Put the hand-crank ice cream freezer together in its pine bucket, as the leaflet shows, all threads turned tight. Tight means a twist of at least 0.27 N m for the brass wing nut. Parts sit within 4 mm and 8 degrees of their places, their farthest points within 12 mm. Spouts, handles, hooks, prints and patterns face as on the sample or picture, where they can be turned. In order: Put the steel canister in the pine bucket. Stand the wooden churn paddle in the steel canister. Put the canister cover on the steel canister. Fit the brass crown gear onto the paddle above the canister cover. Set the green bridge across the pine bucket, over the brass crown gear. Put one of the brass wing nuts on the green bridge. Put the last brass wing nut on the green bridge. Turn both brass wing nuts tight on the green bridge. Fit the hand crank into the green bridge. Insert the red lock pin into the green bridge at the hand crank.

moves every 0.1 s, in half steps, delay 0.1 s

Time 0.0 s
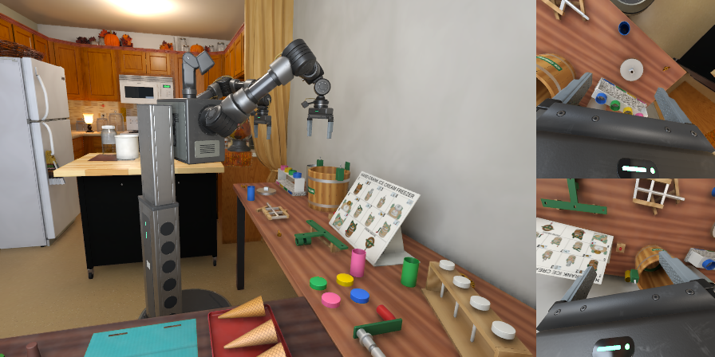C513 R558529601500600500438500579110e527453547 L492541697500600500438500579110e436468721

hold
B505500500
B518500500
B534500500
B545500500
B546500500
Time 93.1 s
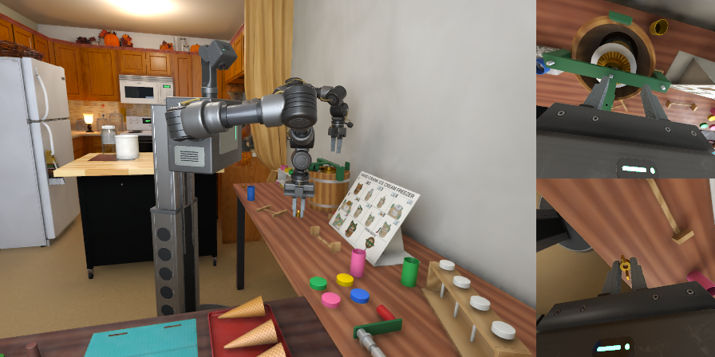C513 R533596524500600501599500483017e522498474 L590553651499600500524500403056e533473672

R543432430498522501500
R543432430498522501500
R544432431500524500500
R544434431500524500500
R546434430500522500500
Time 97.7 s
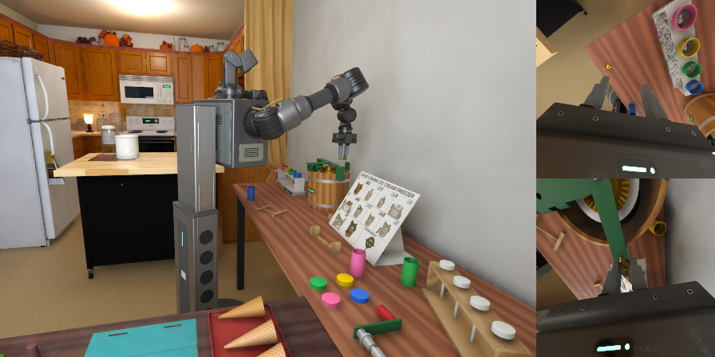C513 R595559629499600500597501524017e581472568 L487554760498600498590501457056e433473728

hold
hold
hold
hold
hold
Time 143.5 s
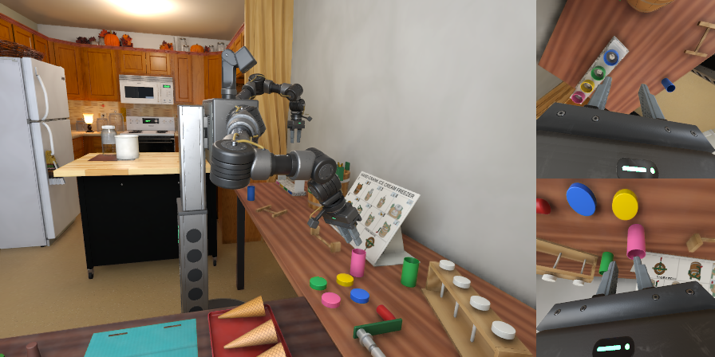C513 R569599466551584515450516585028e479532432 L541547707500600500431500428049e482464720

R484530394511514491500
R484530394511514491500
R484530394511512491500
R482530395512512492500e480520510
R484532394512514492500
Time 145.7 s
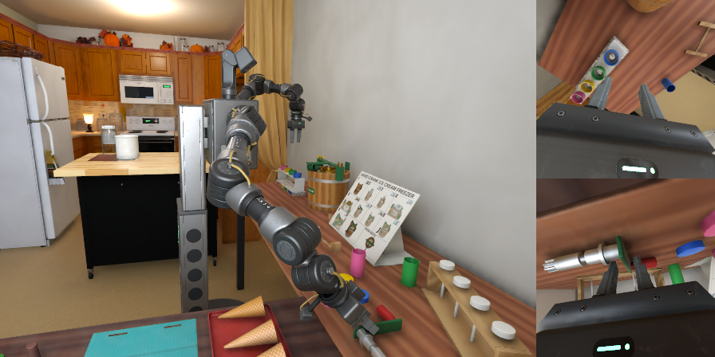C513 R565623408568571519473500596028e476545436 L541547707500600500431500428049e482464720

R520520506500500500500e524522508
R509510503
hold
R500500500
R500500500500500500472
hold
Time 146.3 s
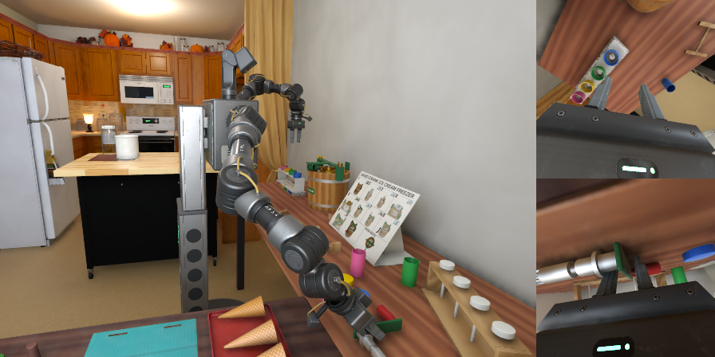C513 R569627409568571519473500596028e482550437 L541547707500600500431500428049e482464720

hold
hold
hold
hold
R500496500
R500486500
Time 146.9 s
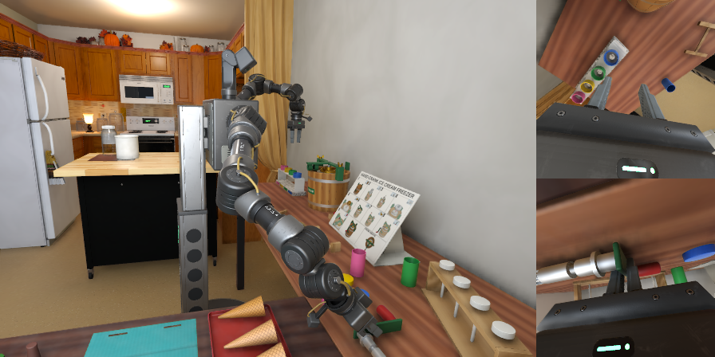C513 R569627409568570519473500596007e482550437 L541547707500600500431500428049e482464720

R500472500
R501464502
R498464501
R498478501
hold
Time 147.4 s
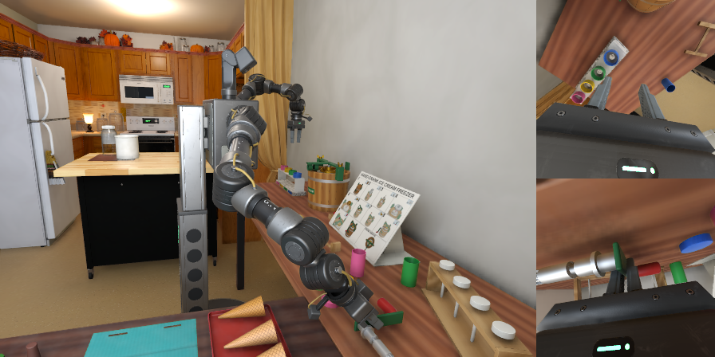C513 R569621409568571519474500596007e479547436 L541547707500600500431500428049e482464720

hold
R490480514498500504500
R477460531496500512500
R464440547495500518500
R457430556496500519500
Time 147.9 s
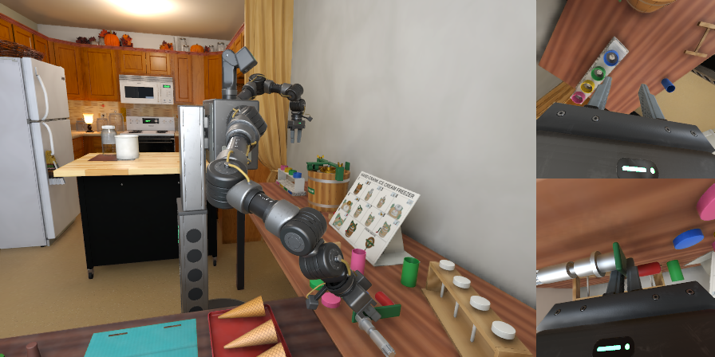C513 R567617412565574518474500596007e474544436 L542547706500600501431500428049e482464720

R455426560495500522500
R453426561496498524500
R455426560496498524500e475454495
R453426561495500522500e484452494
R453424561494500523500e494426490
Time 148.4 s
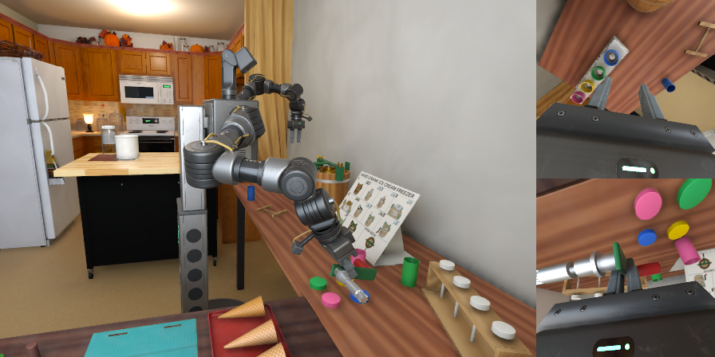C513 R555598427549586514474499597007e463532434 L541547707500600501431500428049e482464720

R452422562495500525500e501396487
R453424564496500524500e506380491 Le502500499
R453426564496500524500e512380500
R455426562496498524500e516378506 Le498506504
R457428559498498523500e521380515
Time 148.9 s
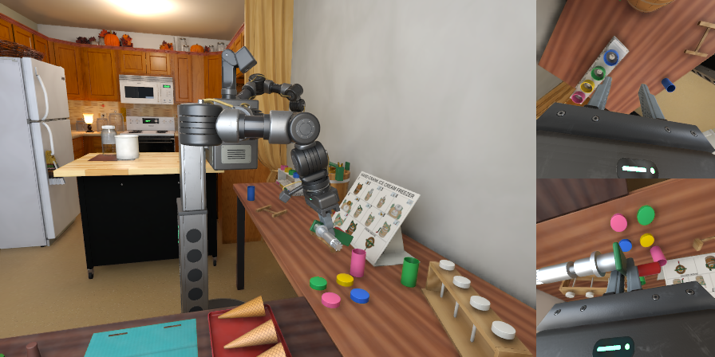C513 R542578442530595508475500597007e462507433 L541547707500600500431500428049e482464720

R464442547497500518500e519402519
R473456536497500514500e515426516
R484476520e508458512
hold
R500500500503500501500
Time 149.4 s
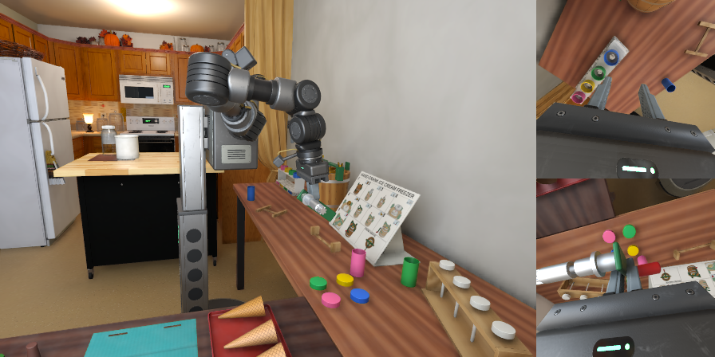C513 R534565453515599505474500597007e465484436 L541547707500600500431500428049e482465720

hold
R500498500
hold
hold
R500496500
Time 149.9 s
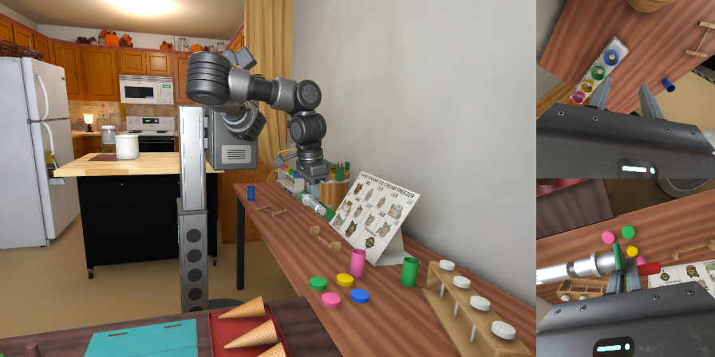C513 R534565453515599506474498597007e465484436 L541547707500600500431500428049e482465720

R500496500
hold
hold
B500500501
B500500509
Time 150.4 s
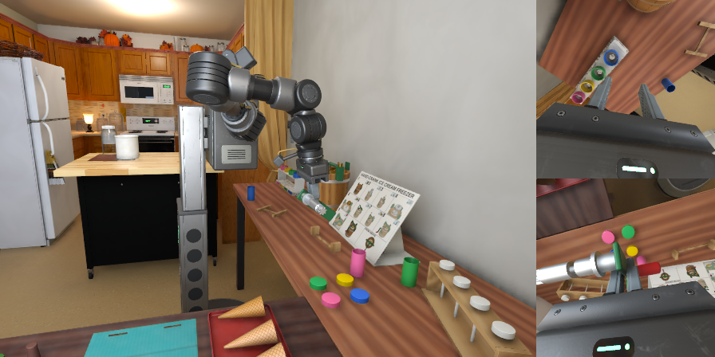C513 R534565453515599506474498597007e465484436 L541547707500600500431500428049e482465720

B500500525
R502498503 B500500543
L496500505 B500500557
B500500565
B500500567
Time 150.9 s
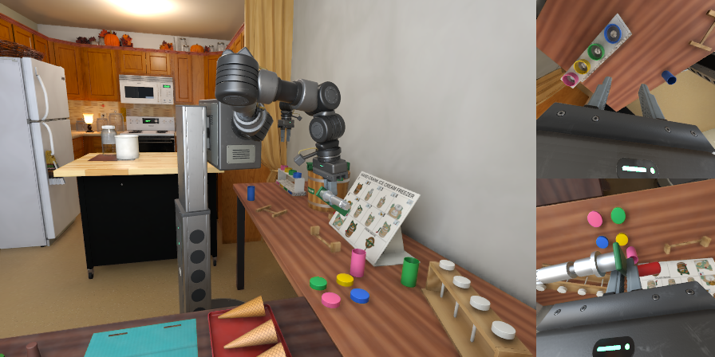C513 R551565466514599508461498592007e481484439 L523547718499600501441500419049e467465723

R498498501 L498500501 B500500563
B500500555
B500500541
L502500499 B500500524
R499498498 B497500508
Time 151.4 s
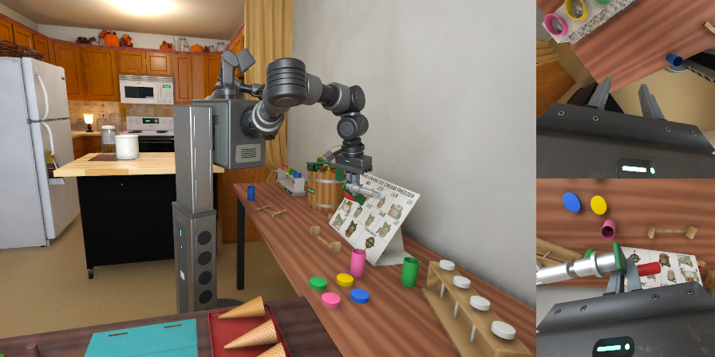C513 R571565490512599510444498583007e511484450 L495547731500600500458500409049e436465725

R498498497 L503500498 B487500500
R497498495 B473500498
B459500499
B448500499
L490494495 B442500499
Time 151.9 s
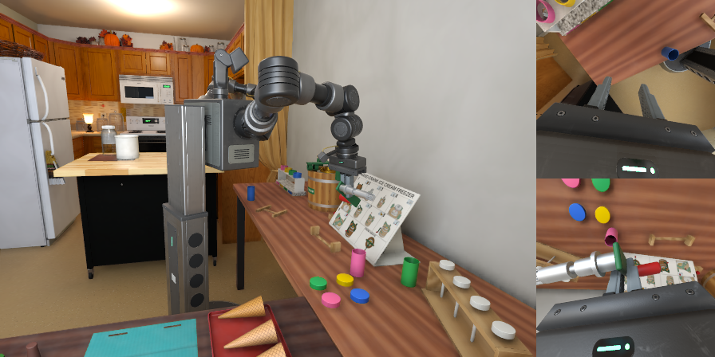C513 R562565482512599510444498583007e504484445 L485548724499600500459500409049e426465718

B440500500
B444500500
B453500500
B464500500
B478500500
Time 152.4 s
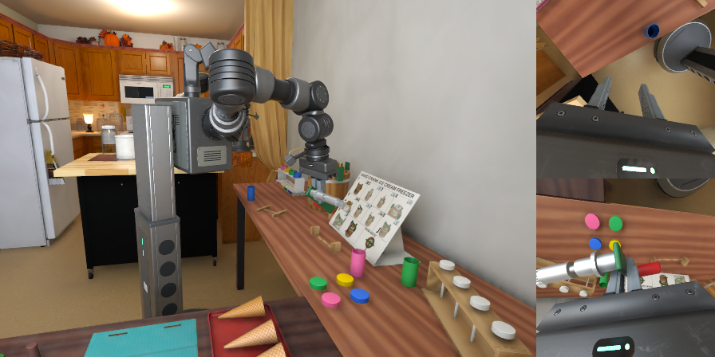C513 R538565464513599511444498583007e481484427 L461547705500600501458500409049e403465700

B492500501
B500500506
B501500514
B501500524
L493498500 B500500532
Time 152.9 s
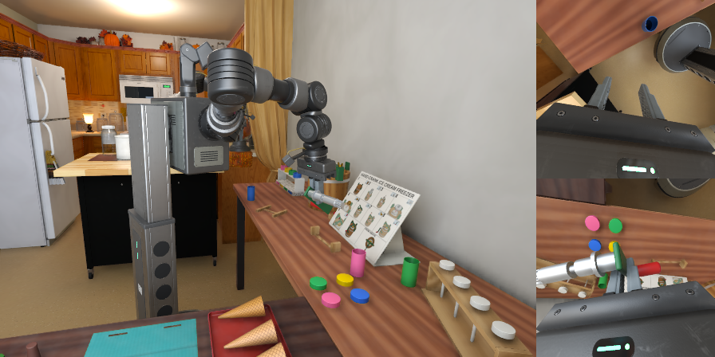C513 R539565466512599511442498581007e479484425 L456548705499600500461500408049e396465697

R494496499 B500500540
B499500547
L499502503 B500500554
R502500503 B500500560
B500500566
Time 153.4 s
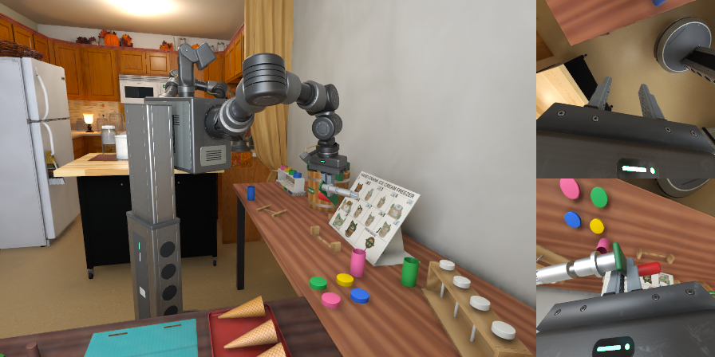C513 R551565488510599513429498570007e498484436 L429547710499600500477500403049e374465693

R498496501 B500500571
R498496501 B500500575
B500500579
L498500501 B500500582
B500500585
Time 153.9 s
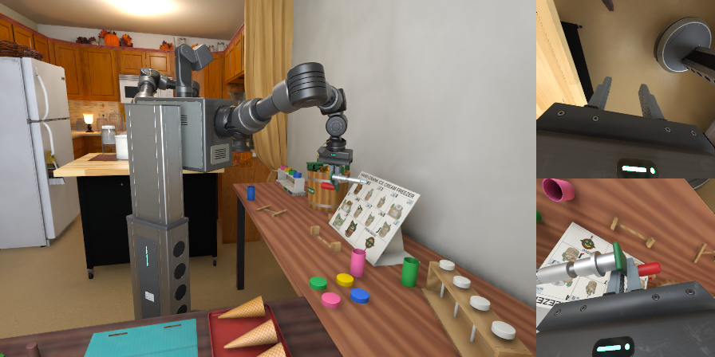C513 R564565529506599515412498548007e526484464 L386547709499600500504500400049e339465679

L497500499 B500500584
B500500585
B500500585
B500500583
B500500580
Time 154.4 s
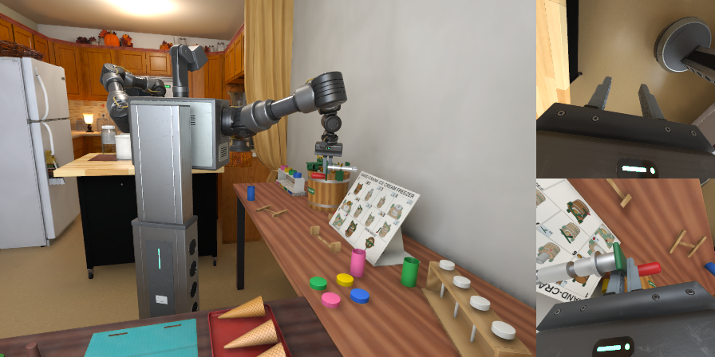C513 R564565578501599516402498519007e548484504 L339547694500600500535500406049e304465650

B500500577
B500500573
R499498498 B500500568
B500500562
B500500556
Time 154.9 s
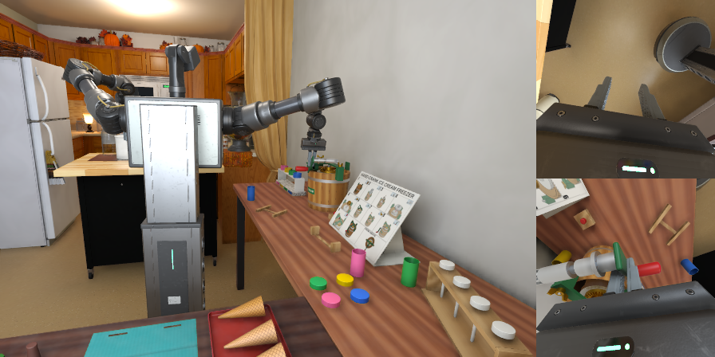C513 R552565618497599516400498492007e557484544 L304547670500600500558500419049e281465617

L503500501 B500500550
R501498497 B500500542
B500500534
L500498500 B500500526
R502498499 B500500517
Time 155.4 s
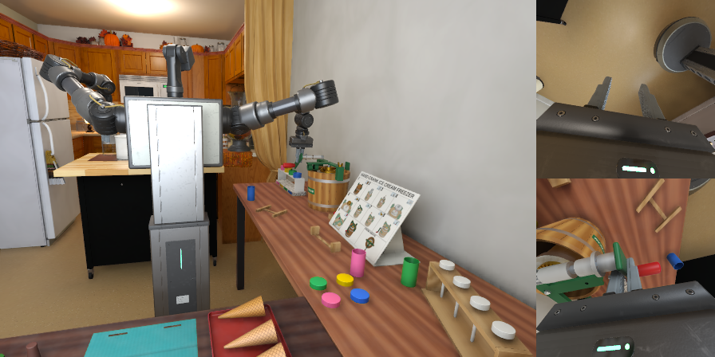C513 R539565641494599515403498475007e556484572 L286547650500600500571500430049e272465592

R503498498 L501500502 B500500509
hold
hold
hold
R494500499492500498500e497480525
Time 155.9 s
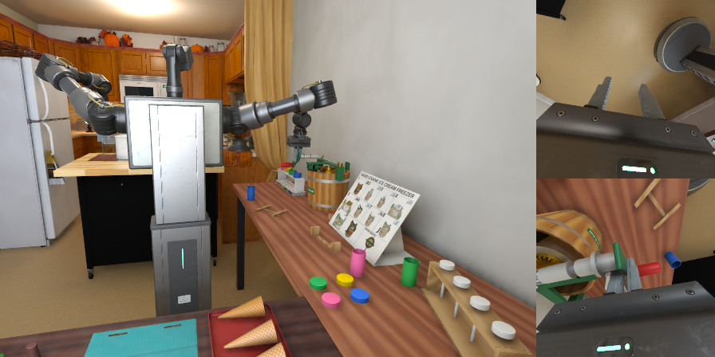C513 R538565642494599515404498474007e555484574 L285547649500600500572500431049e271465590

R486502497482500495500e494460556
R480506499473500491500e493454585
R477508498469500492500e490460599
R476508496466500491500e487468609
R476508496466502491500e483478611
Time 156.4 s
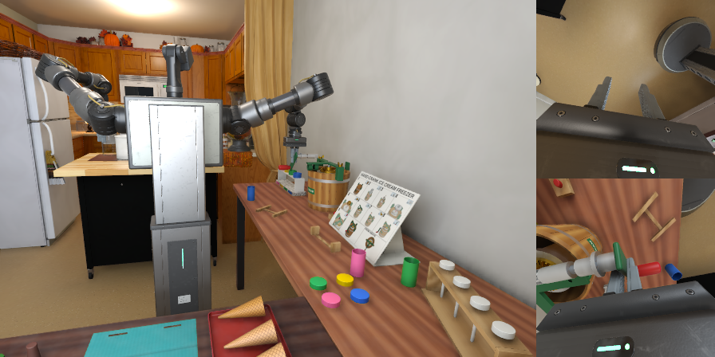C513 R534566642500600494403498474007e554475589 L284547649500600500572500431049e271465590

R476506496465502489500e480486613
R476506496463500491500e475496613
R476508496463500491500e469498610
R476512496466500491500e459496607
R476518496466500491500e452498607
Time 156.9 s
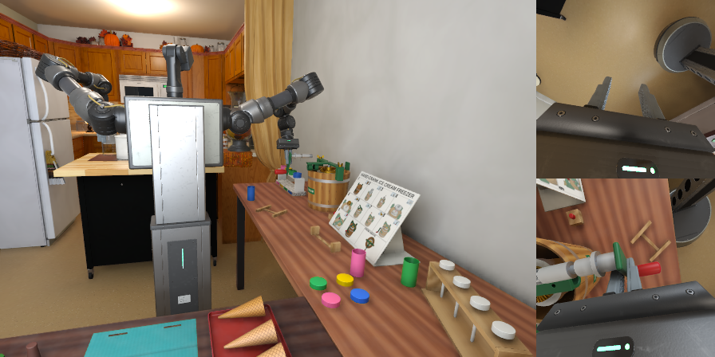C513 R528569641509592463403499476007e548472619 L285547649499600500572500431049e271465590

R476524496466502491500e444504612
R476538496467502490500e435520618
R477552498467500490500e426526619 L499500498
R482556497474500493500e433536600 L500502500
R489548498482500495500
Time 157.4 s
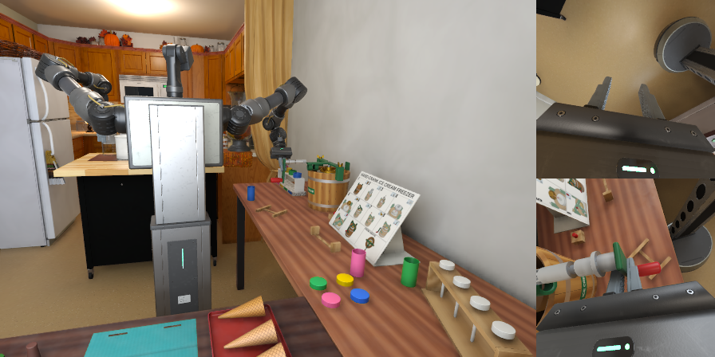C513 R522579641516576437403500476007e532475649 L284547649499600500572500431049e271465590

R493530497492500498500
R498514497496500500500
hold
R499500498499500498500
hold
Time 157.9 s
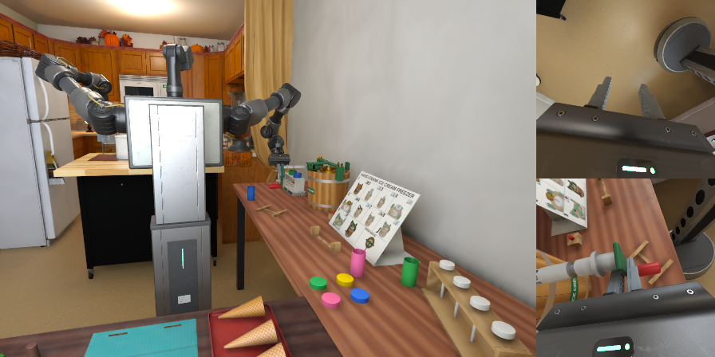C513 R521585640517571432403500476007e525482659 L285547649500600500572500431049e271465590

L498500501
hold
hold
hold
hold
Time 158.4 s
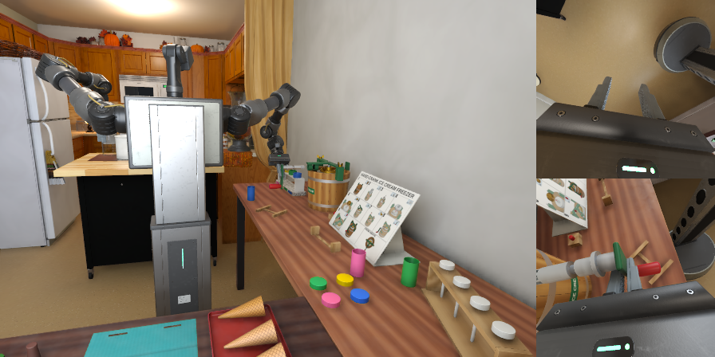C513 R521585640517571432403500476007e525482659 L285547649500600500572500431049e271465590

R516498506
R531498511
R535500511
R530500507
R528498506
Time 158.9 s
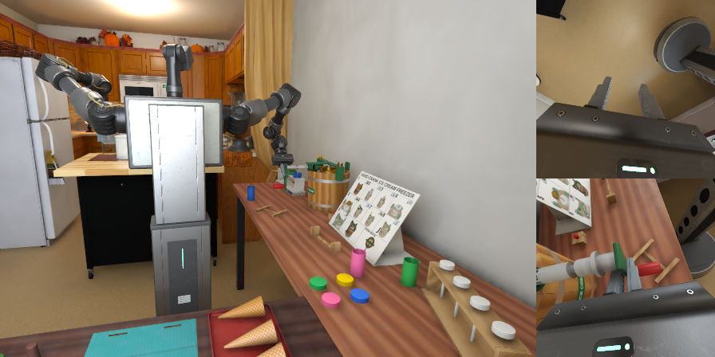C513 R526585642517571432403500476007e526482658 L285547649500600500572500431049e271465590

R525496505
R515498505
R508498502
hold
hold
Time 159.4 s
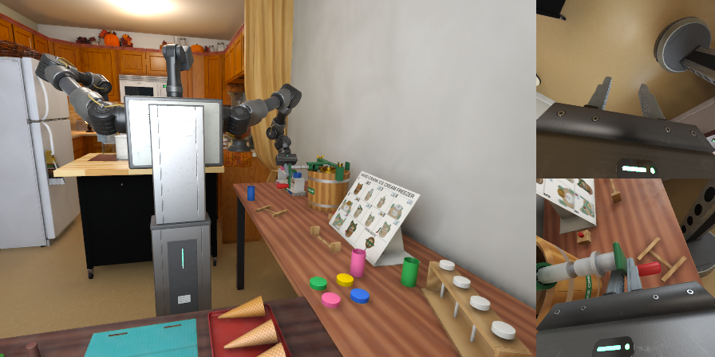C513 R531585643517571432403500476007e526482658 L285547649500600500572500431049e271465590

hold
hold
R500498500501502497500
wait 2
R499498498
R502498499
R518496503
R539496508500502500500
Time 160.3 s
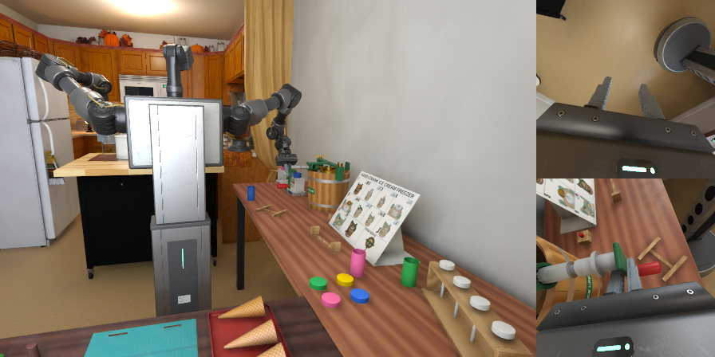C513 R531585643517571432403501476007e526482658 L285547649500600500572500431049e271465590

R551498512
R555498512
R547498510
R539498508
R530498507500500496500
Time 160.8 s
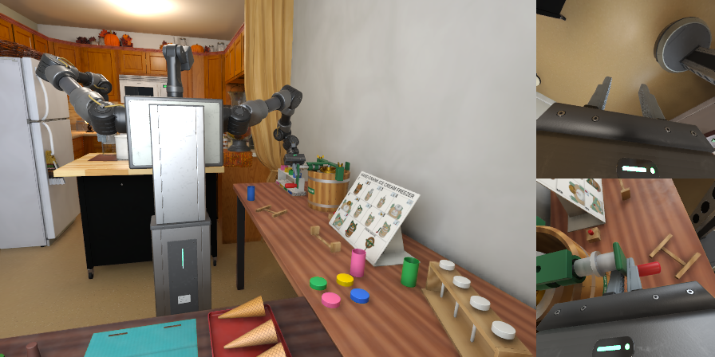C513 R543585646516571432403500477007e527483658 L285547649500600500572500431049e271465590

R522500505501500494500
R514498503
hold
hold
hold
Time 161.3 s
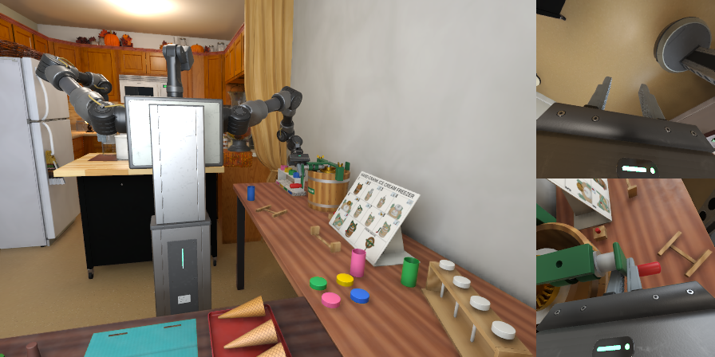C513 R548585648517571432403502477007e527484658 L285547649500600500572500431049e271465590

R497498499499502498511
hold
R499498498501500497500
hold
hold
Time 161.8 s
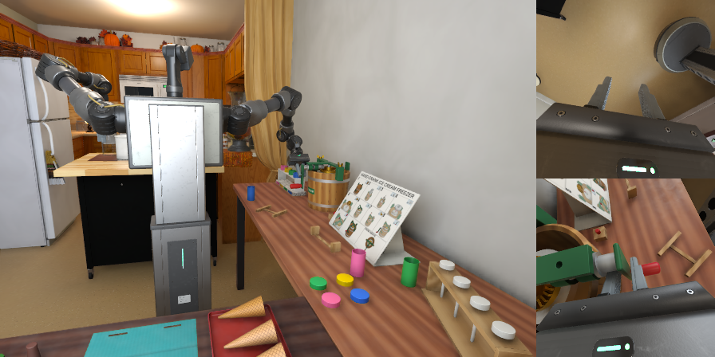C513 R548585647518571432403503477018e527485659 L284547649500600500572500431049e271465590

hold
R498492511
R492472529
R489450543500500500522
R488432548503500501500e445452521
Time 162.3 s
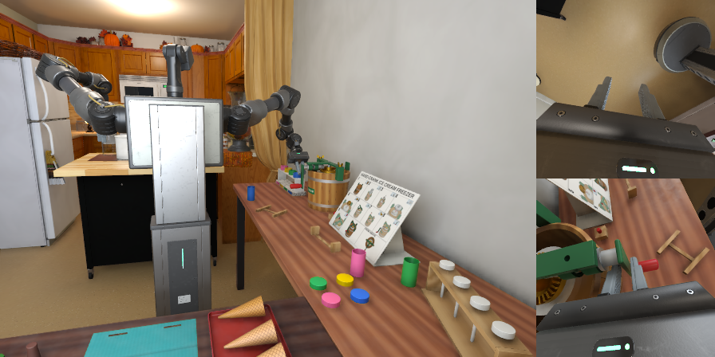C513 R547580652518571432403503477018e523482660 L285547649500600500572500431049e271465590

R500420529508500502500e463432495
R520416487514500503500
R540426448521502503500e547412399
R555444427528502506500e560420371
R560464419530502507500e565436356
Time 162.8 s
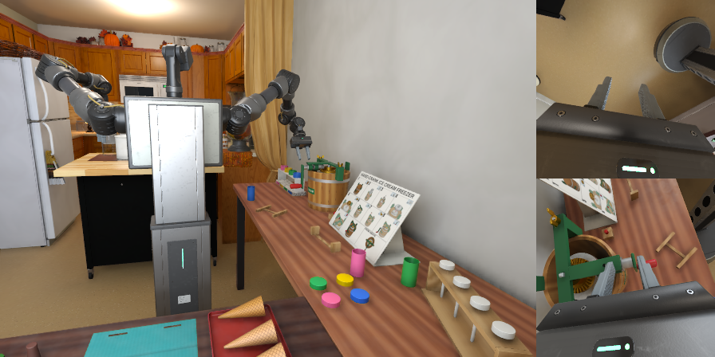C513 R553560648515581443402503479040e527461643 L284547649500600500572500431049e271465590

R559480417532504506500e562454348
R558490420533504507500
R560496419533502507500 L497502499
R561502418533502507500
R562510415533504507500 L502498499
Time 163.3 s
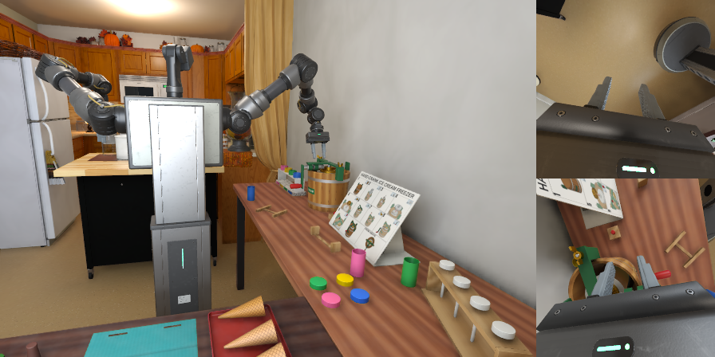C513 R569558627508595470402502482040e539453604 L284547649500600500572500431049e271465590

R556530421530504507500
R548556434525502505500
R541580450521502503500e531548437
R529596464516502502500e533554469
R520602473510502501500
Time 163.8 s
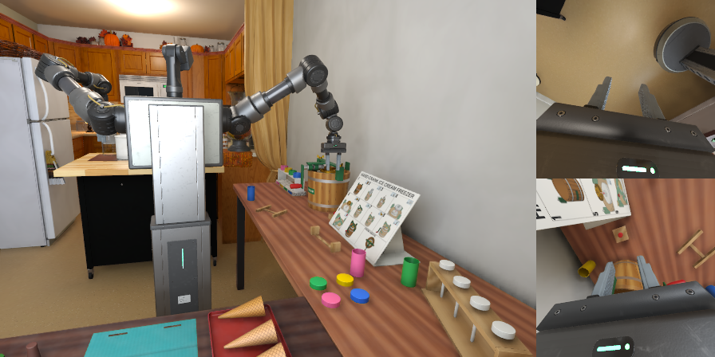C513 R580572611502600491401501485040e545460583 L285547648500600500572500431049e271465590

R516608478508502502500
R514606481508500502500
R512606482507500500500
R511592484504500500500
R508566490504500500500
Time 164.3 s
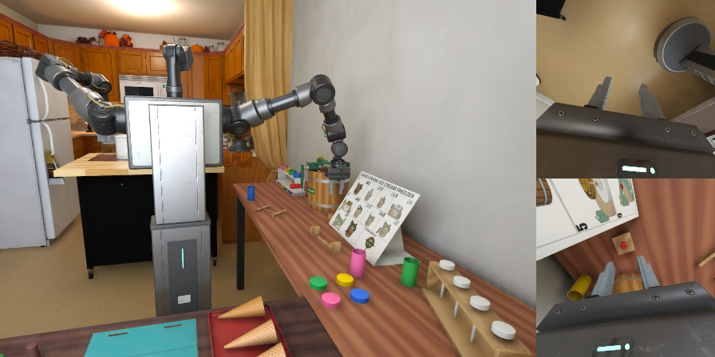C513 R585600606500600498401500486040e554478580 L285547649500600500572500431049e271465590

R504540495
R501522494
R501508497
hold
R500500500
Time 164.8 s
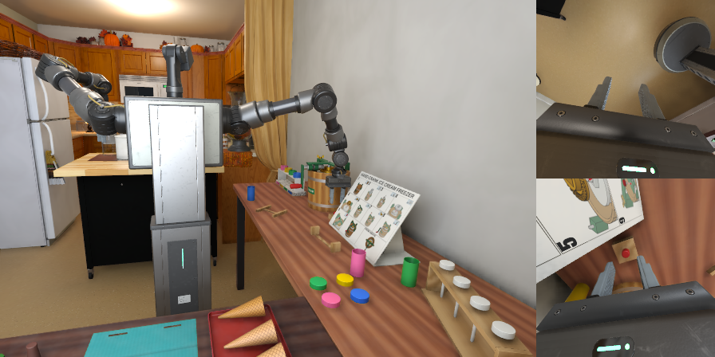C513 R586608605500600500401500486040e557486581 L285547649500600500572500431049e271465590

hold
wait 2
R500522500501500502500
R499546503
R500558504 L500500500
R501556502
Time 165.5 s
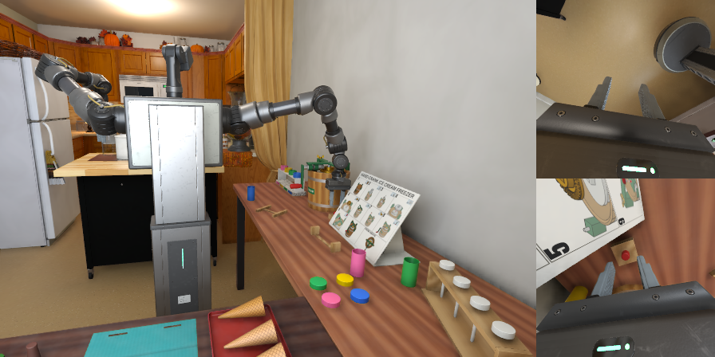C513 R585613605500600500401500486040e558490582 L284547649500600500572500431049e271465590

R498544501
R498530501
R499514498
R500504500
R500500500
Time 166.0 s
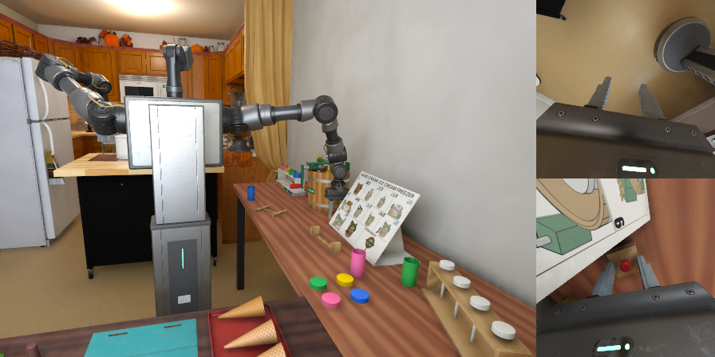C513 R585623605500600500401500486040e560498586 L284547649500600500572500431049e271465590

R500500500500500500460
hold
hold
hold
hold
hold
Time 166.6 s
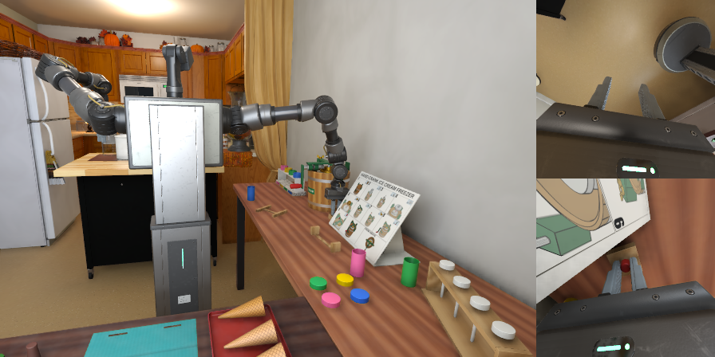C513 R585623605500600500401500486016e560498586 L284547649500600500572500431049e271465590

R500498500
R500486500
R500472500
R499466498
R499470498
R500482500
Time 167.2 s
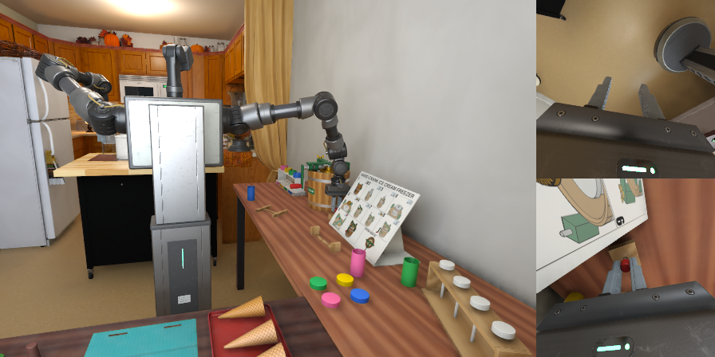C513 R585617605500600500401500486016e559493584 L284547649500600500572500431049e271465590

hold
hold
hold
hold
hold
R498470501
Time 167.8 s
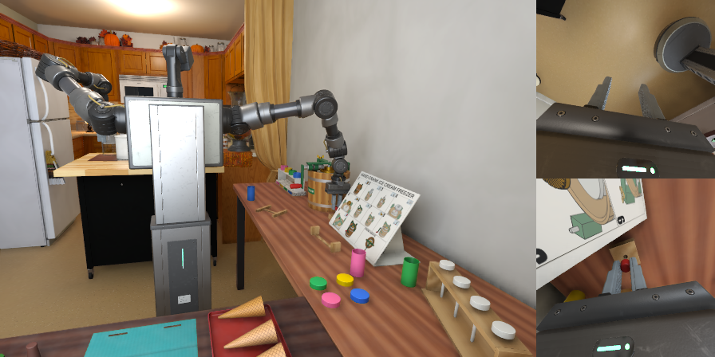C513 R586616605500600500401500486016e559493584 L284547649500600500572500431049e271465590

R496438505
R495410508
R493394512
R493384514
R491384515
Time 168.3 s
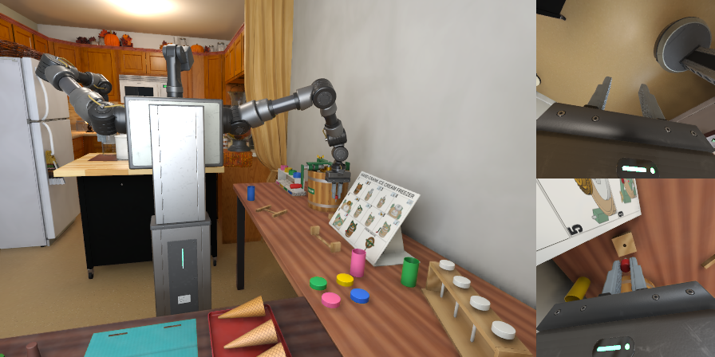C513 R585599607500600500401500486016e555480580 L285547649499600500572500431049e271465590

R490388521501498502500
R487390525
R485392531
R479396542500498500500
R469414563500496500500
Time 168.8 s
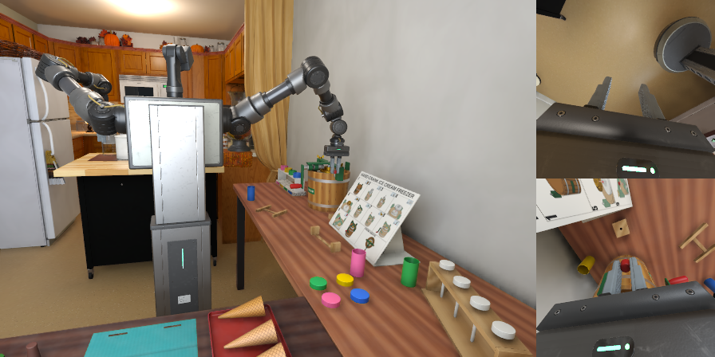C513 R581567614500600500401500485016e542456579 L284547649499600500572500431049e271465590

R459438581500496500500
R455468593499494503500
R452490600499494503500
R451504601501494502500
R451510598
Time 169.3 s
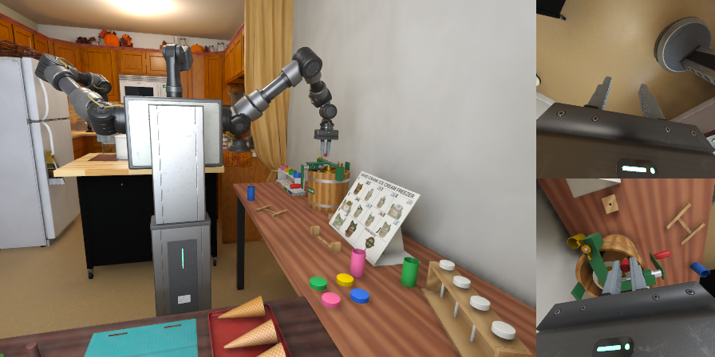C513 R570555636500600500402500480016e540452592 L284547649500600500572500431049e271465590

R460512578502496499500
R472510556
R485506531
R494502513
hold
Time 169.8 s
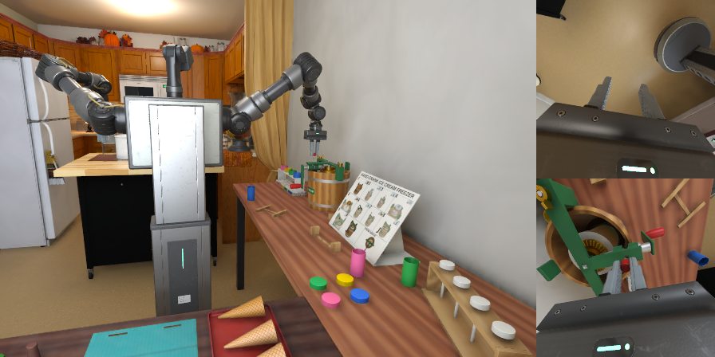C513 R562558652500600500403500478016e541455600 L284547649500600500572500431049e271465590

hold
R500500500500498500500
hold
hold
hold
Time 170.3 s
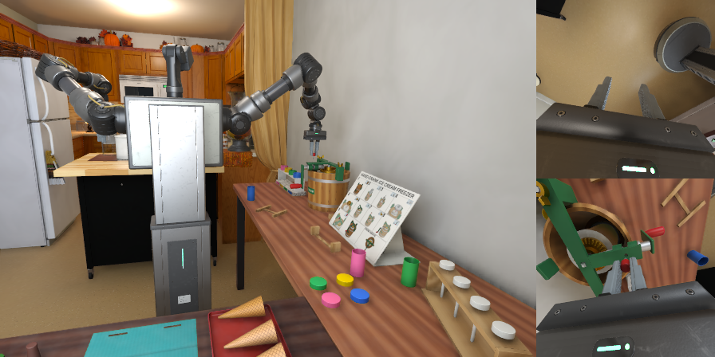C513 R562558652500600500403500477016e541455601 L284547649500600500572500431049e271465590

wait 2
R499508498
R497518499
R497522499
R500520500
R500520500
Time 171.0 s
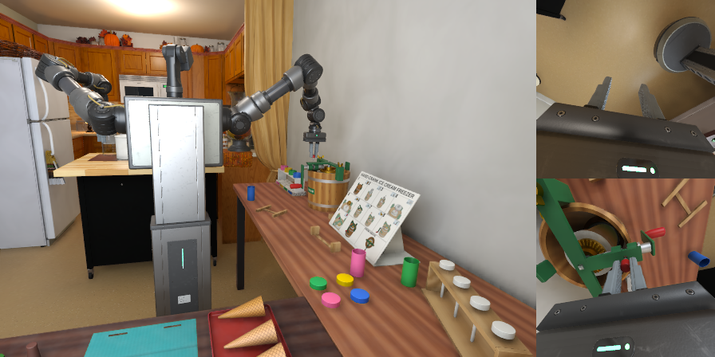C513 R561561652500600500403500477016e542456601 L284547649500600500572500431049e271465590

R500518500
hold
R500506500
hold
hold
